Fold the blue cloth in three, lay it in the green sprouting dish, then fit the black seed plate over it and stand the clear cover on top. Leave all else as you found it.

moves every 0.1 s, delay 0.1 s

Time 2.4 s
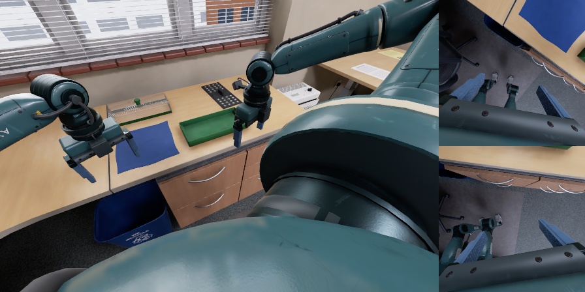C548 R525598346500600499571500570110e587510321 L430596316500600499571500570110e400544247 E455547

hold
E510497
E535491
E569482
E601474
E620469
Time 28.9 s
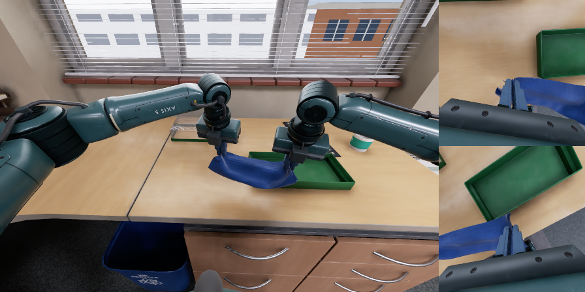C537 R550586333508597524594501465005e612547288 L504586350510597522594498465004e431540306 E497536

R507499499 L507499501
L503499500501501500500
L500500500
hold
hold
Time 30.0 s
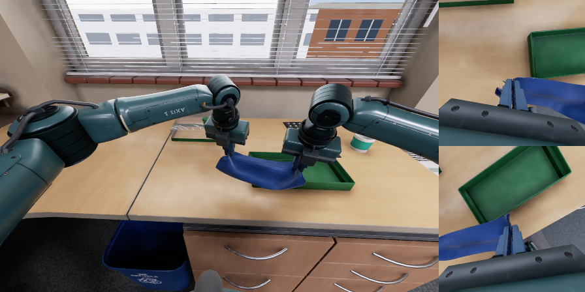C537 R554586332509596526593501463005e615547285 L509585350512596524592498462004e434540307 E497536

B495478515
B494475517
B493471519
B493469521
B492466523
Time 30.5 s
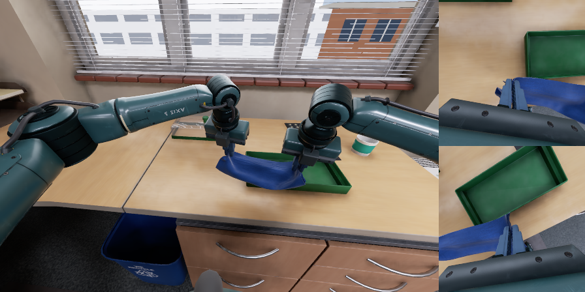C537 R554586332509596526593501463005e614547285 L509585350512596524592498462004e434540307 E497536

B492464524
B492462525
B492461526
B491461526
B491461526
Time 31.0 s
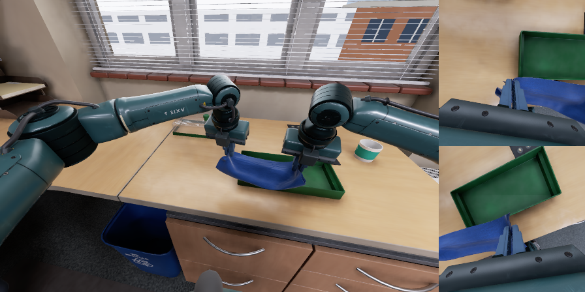C537 R554586332509596526593501463005e613547284 L509586350512596524592498462004e432540308 E497536

B491461526
B492462526
B492463525
B492465523
B492468521
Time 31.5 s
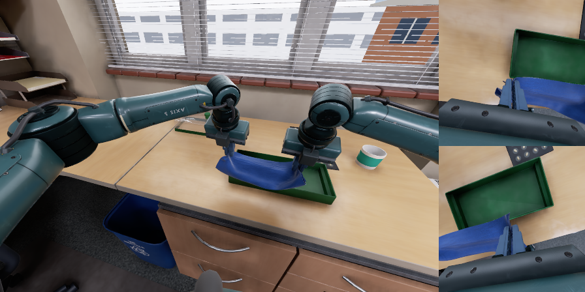C537 R554586332509596526593501463005e614547285 L509585350512596524592498462004e434540307 E497536

B493471520
B494474518
B495478515
B496482512
B497486509
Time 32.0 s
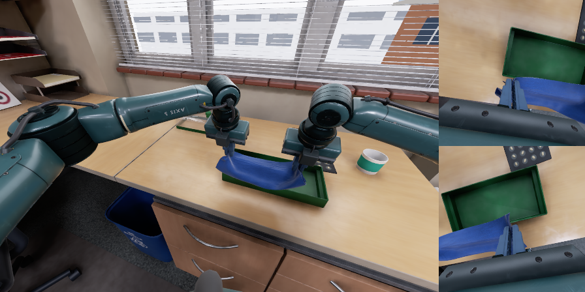C537 R554586332509596526593501463005e614547284 L509585350512596524592498462004e433540307 E497536

B498490507
B499495503
hold
hold
hold
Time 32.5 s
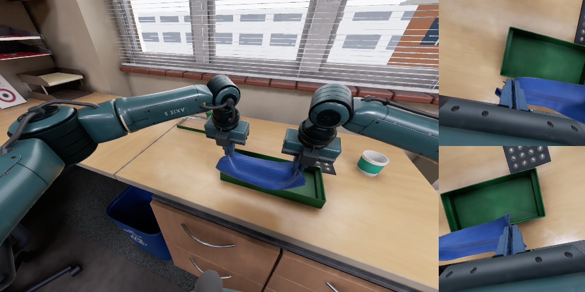C537 R554586332509596526593501463005e614547285 L509585350512596524592498462004e434540307 E497536

hold
R505502502501500499490 L504501502501500500490
R510504505502500499500 L509503506502500499500
R519507509504500499500 L517506511504500498500
R525509513505500498500 L522509515506500498500
R527514514506500498500 L524514516507500498500
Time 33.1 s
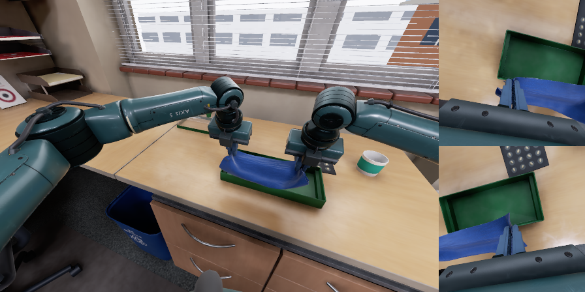C537 R560588335511595530593501462005e618548280 L514587354514595528592498461004e439541307 E497536

R522519514505500498500 L520518515506500498500
R515525513 L513524513
R509528512 L507528512
R507528513 L505529514
R506526514 L505526515
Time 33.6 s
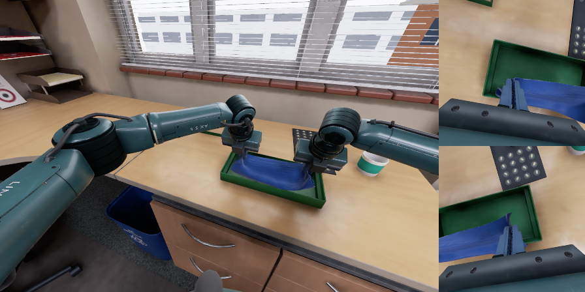C537 R568598341513593535593501462005e620552277 L522597360516593533592498461004e446546307 E497536

R507524516 L505524516
R507523516 L505523516
R506522515 L504522516
R505519513e496502505 L503519514501499501500
R504516510e497501504 L502516511
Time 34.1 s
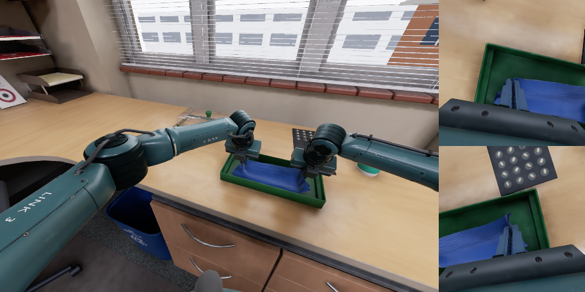C537 R572612349513593535593501462005e618556279 L525611368516593533592498461004e457554305 E497536

R504513507501500500513 L501513507501500501514
R503510503 L499510505
R502506501500500500524 L498507503500500500525
R503502500 L497503502
R504501499 L496503502
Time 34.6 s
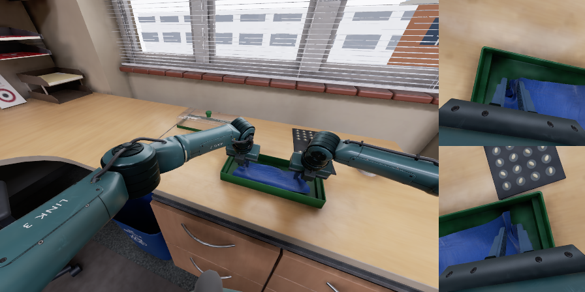C537 R574617352513593535593501462031e618557279 L526616372516593534592499461031e460556304 E497536

R506501498 L495502502
R506501498 L494502503
R505501498 L494502503
R504501499 L494502502
hold
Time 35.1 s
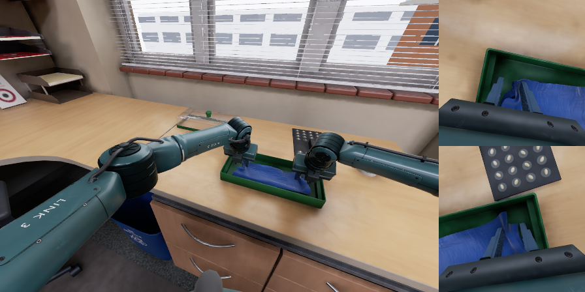C537 R576617351513593535593502462034e619557277 L524616372517593534592498461035e458556305 E497536

hold
hold
hold
R500496500 L499497501
R501490499 L499490500
R501479499 L498479500
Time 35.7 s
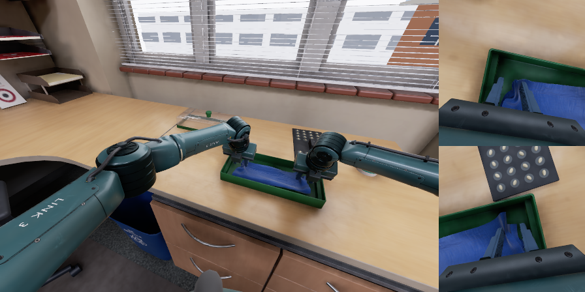C537 R577616350513593535593501462034e620556276 L523614372516593534592498461034e458555305 E497536

R502469497 L495470500
R505462495 L489462498
R509460495500500500506 L481459494499499500500
R512467501502500499500 L469465486499497500500
R514479510503499498500 L459475477498496500500
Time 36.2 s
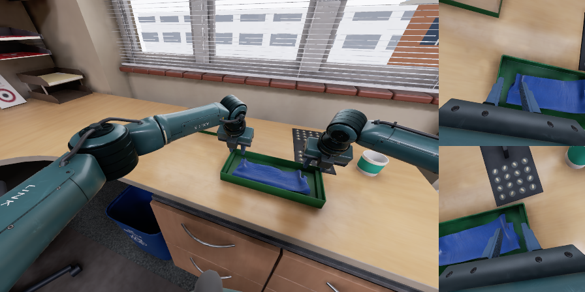C537 R580598349513592536593501462040e622551274 L515596370515593534593498463034e445546307 E497536

R515491520504499498500 L450485470497494501500
R514498526505499498500 L446491465496493501500
R514502528505499498500 L444495462496492501500
R515503529505499498500 L443496462496492500500
R515503529506499498500e495498508 L444496462496493501500
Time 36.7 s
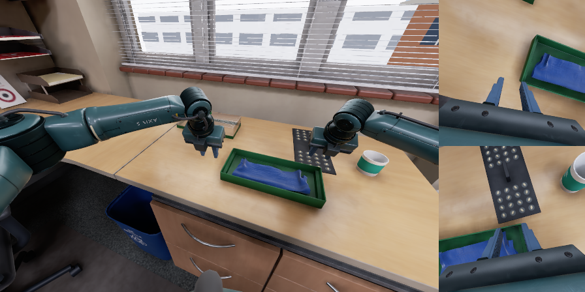C537 R588596362516589544593501464040e621552276 L487591353510594531597498475034e414542302 E497536

R514502529506499497500e494498509 L444496462496493501500
R515501529506499497500 L443496462496492501500
R515502529505499498500 L443496462496492501500
R515503529505499498500 L444496462496492501500
R514502529506499498500 L443495462496492501500
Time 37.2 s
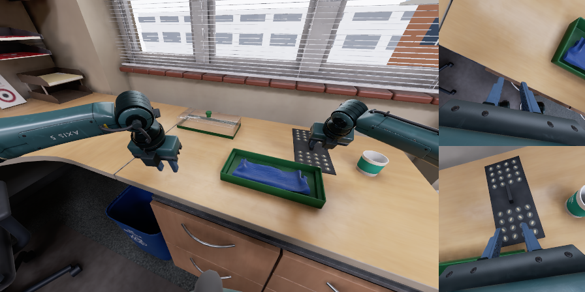C537 R596598377519583552594500466040e617552281 L457588333505596527599499488034e387541285 E497536

R514502528506499498500 L443495463496493501500
R514502528506499498500 L443495463496493501500
R514502527505499498500 L446496464497493501500
R512501524505499498500 L452496467497493501500
R509501518 L464497476497495501500
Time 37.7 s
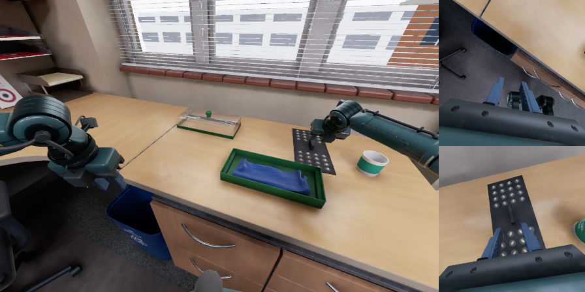C537 R603599392520577560595500468040e612554287 L429585315500597523600500501034e369542258 E497536

R506501511502500499500 L477498485498497500500
R503501506 L489499494
L496500498
R500500500
hold
R500501500
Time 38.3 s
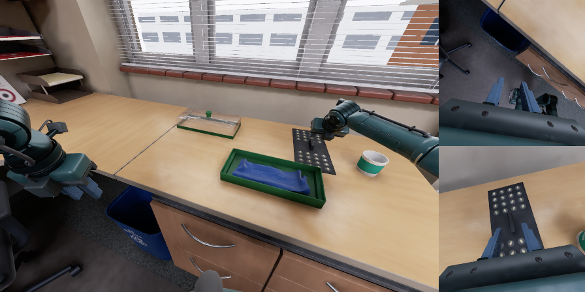C537 R605599395521576562595500468040e610555288 L423585311499598521600500503034e367542251 E497536

R501504503
R502509506
R502516510500499500500
R503523514500499500492
R503525516
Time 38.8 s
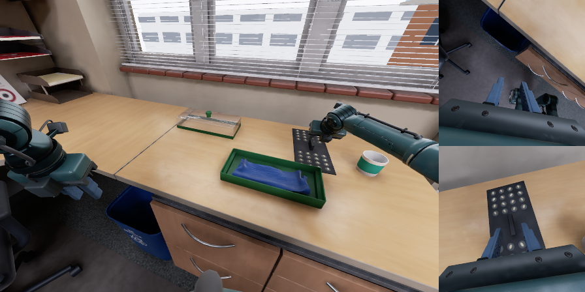C537 R606604398521576562595500469040e608556290 L423585311499598521600500504034e367542251 E497536

R503524516501499500500
R503520513
R503516510
R502511507
R501507504
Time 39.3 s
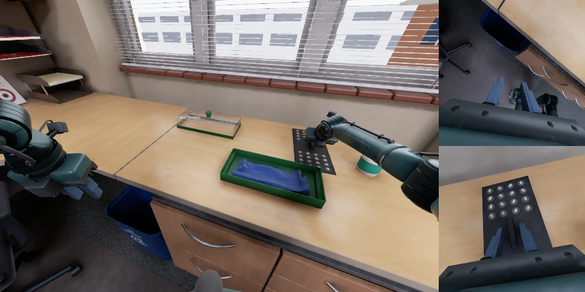C537 R608615405520575563595500470032e600561296 L423585311499598521600500504034e367542251 E497536

hold
hold
hold
R501500500500500500468
hold
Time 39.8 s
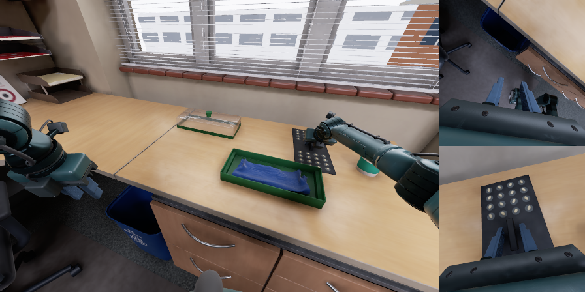C537 R608616405520575563595500470026e598562297 L423585311499598521600500504034e367542251 E497536

hold
hold
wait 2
R499498500
R499495500
R500486500
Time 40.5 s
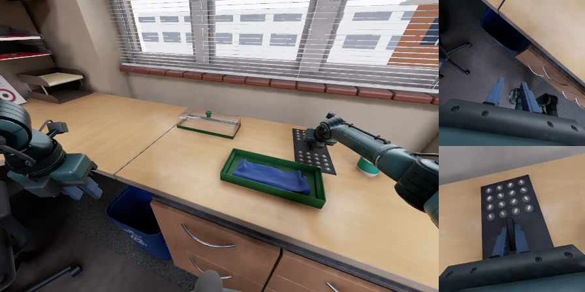C537 R608616405520575563595500470013e598562297 L423585311499598521600500504034e367542251 E497536

R501476500e506487500
R498468498500499500500e510483497
R494464495500498500500
R488468490500494499500
R481475486500489499500
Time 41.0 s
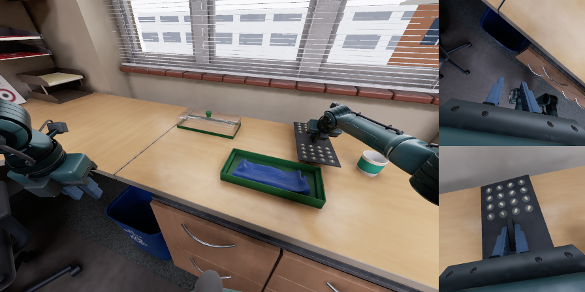C537 R606602404519575563596500472013e604555294 L423585311499598521600500504034e367542251 E497536

R474485481500485499500
R471493478500482499500
R470498477500479499500
R470499478500478499500
R469499477500478499500
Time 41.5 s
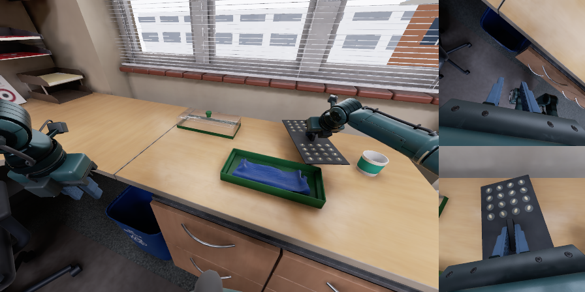C537 R594596395503575566600498498013e612554286 L423585311499598521600500504034e367542251 E497536

R469500477500478499500e512498486
R470500477500478499500e510498488
R470500476500477499500e508497491
R470500476500477499500e507499491
R470499476500478499500
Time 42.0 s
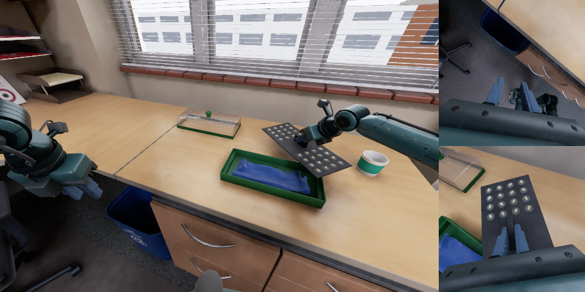C537 R578596382478575562593496537013e618554279 L423585311499598521600500504034e367542251 E497536

R470499475500478499500
R470499475500478499500
R470500475499478499500
R471500475499478498500
R472501475500478499500
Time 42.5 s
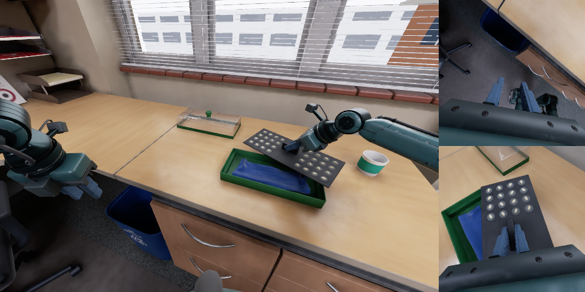C537 R561596368456576547568494573013e620555277 L423585311499598521600500504034e367542251 E497536

R473504476500480499500
R477507479500483499500
R480510482500486499500
R486510488500490500500
R491508492500494500500
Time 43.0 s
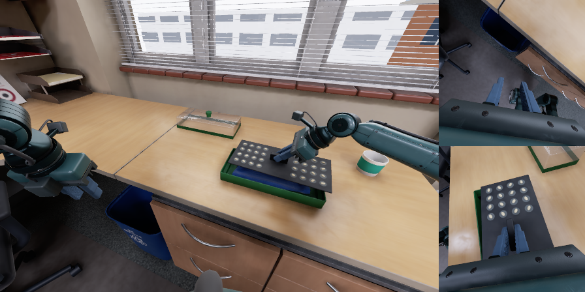C537 R548599358445577531542493591013e619557278 L423585311499598521600500504034e367542251 E497536

R496505496500497500500
hold
hold
hold
R500500501
R499502502
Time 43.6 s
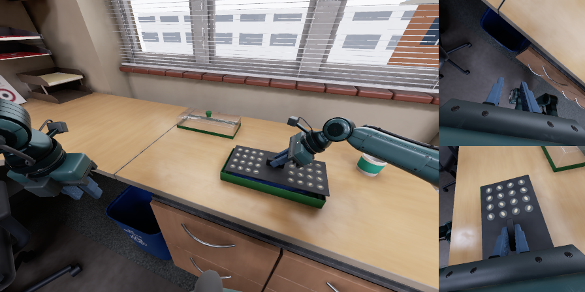C537 R546601356443577529538493592013e618558278 L423585311499598521600500504034e367542251 E497536

R499503504
R499504504499500500500
R499504503
R499505500
R498504499
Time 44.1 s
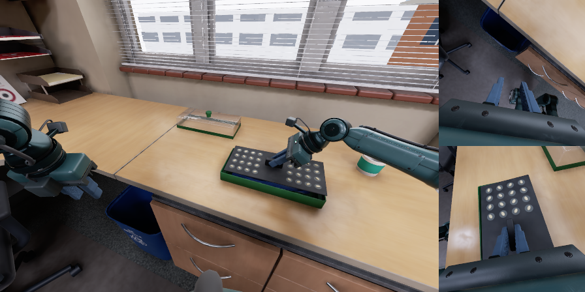C537 R546603358443577528538494592013e617559279 L423585311499598521600500504034e367542251 E497536

R496503498
R495502498
R496502498499500501500
R498503499498500502500
R500504500498500503500
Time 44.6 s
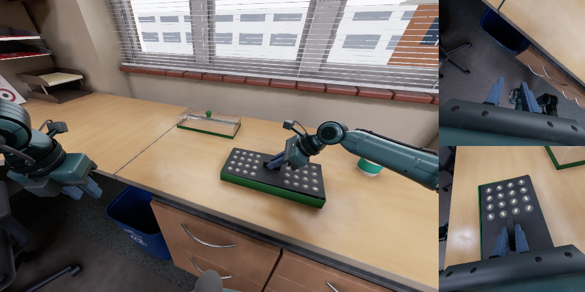C537 R544605357443577528538495592013e617560279 L423585311499598521600500504034e367542251 E497536

R500505501498500503500
R501505501498500503500
R501505501498500502500e500499500
R501505500
R501505500
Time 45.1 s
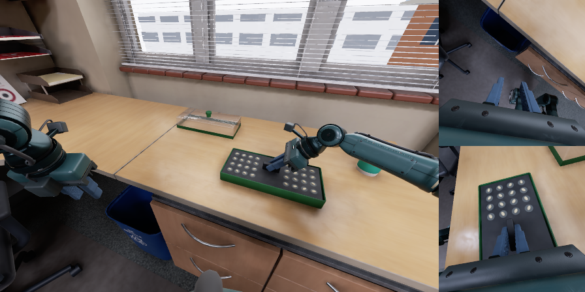C537 R544608357439575525538500593013e616561280 L423585311499598521600500504034e367542251 E497536

R501506500
R501506501
R501505500499500500500
hold
R500500500500500500500
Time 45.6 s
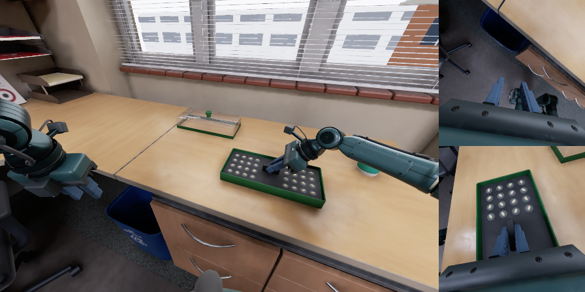C537 R545609358439575525538500593013e616561280 L423585311499598521600500504034e367542251 E497536

hold
hold
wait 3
R500500500499500499521
hold
R500500500500500500500
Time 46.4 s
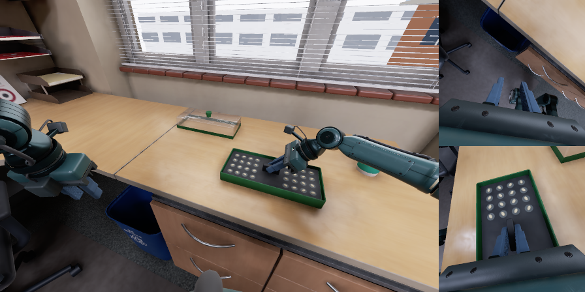C537 R545609357439575524538501593019e616561280 L423585311499598521600500504034e367542251 E497536

hold
R501499499500500500506 L499500502500500500525
R503495499 L494500508502499500500
R506487498 L487499518504497501500
R511476495 L476499533506495502500
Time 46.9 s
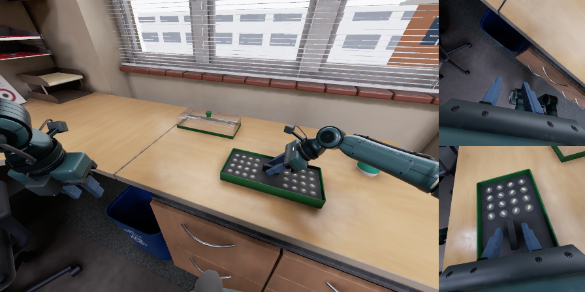C537 R546608357439576524538501593040e617560279 L421585314499597523600500505050e367543251 E497536

R515468492500501500500 L468499545508493502500
R518465490499504499500 L463499553510492503500
R518468486497508498500 L461498556511491503500
R516478482494514496500 L460499557511491504500
R513488478492519494500 L459499557511491504500
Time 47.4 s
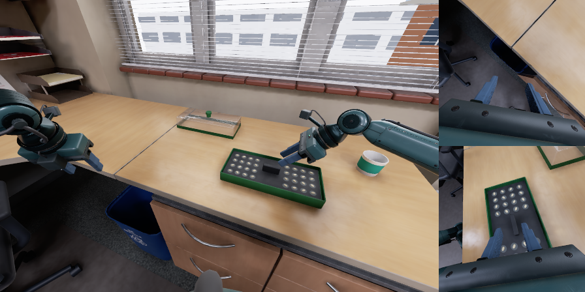C537 R554592352443577527546502589040e623553271 L404584339491593537598502518059e369544257 E497536

R512493476491522493500e506493489 L459498558512491503500e508499521
R512495475491524493500e510488483 L459497557512491503500
R512496474491524494500 L459497557512491504500
R511495473491524494500 L460497556511491504500
R511496473491524493500 L462498554511491503500
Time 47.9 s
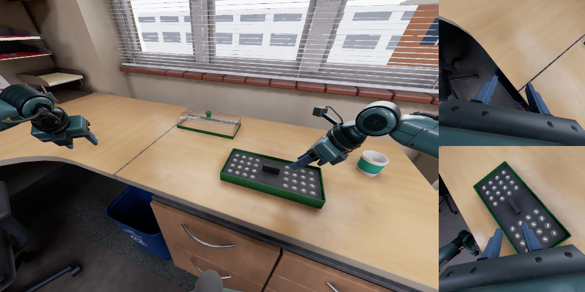C537 R560589338465588533577507563040e627548264 L384584369480583552594502534059e375544270 E497536

R511495473491524493500 L467497547510492503500
R511495473490524494500 L476498533507495502500
R511494473490524494500 L485498521505497502500
R511494473491523494500
R509495475492521494500 L499499503
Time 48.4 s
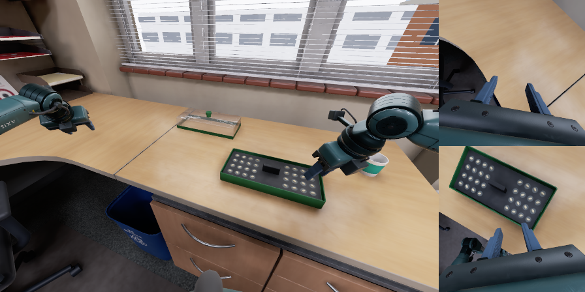C537 R565586324489596527597504524040e628546263 L371583387471576559590500544059e382546280 E497536

R507497481494515496500
R504498489496509497500
R502499495 L500500500
hold
R500500500500500500500
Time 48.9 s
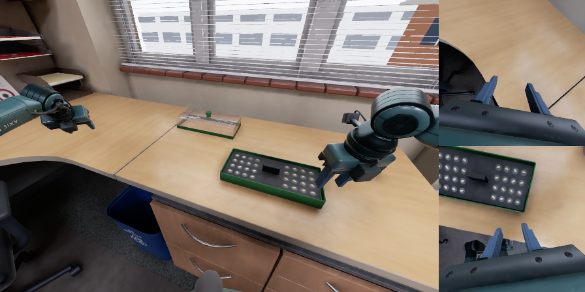C537 R568585317500598520600499504040e628545263 L371583388471575559590500544059e382545280 E497536

hold
B500501499
B500503494
B500508485
B500513474
B500518464
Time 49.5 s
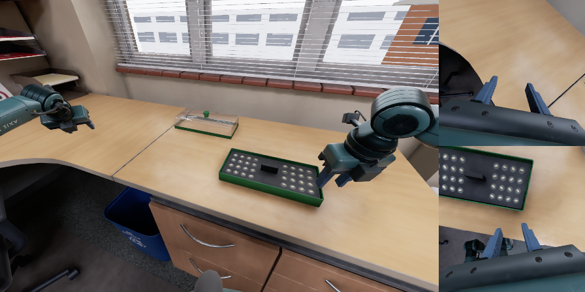C537 R568585317500598520600499504040e627545263 L371583388471575559590500544059e382546280 E497536

B501522455
B501526448
B501530441
B502533434
B502535430
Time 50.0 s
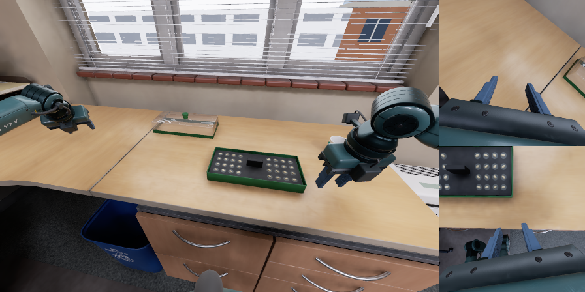C537 R568585317500598521600499504040e628545266 L371583388471575559590500544059e382546277 E497536

B502537426
B502539424
B503539422
B503539423
B502537425
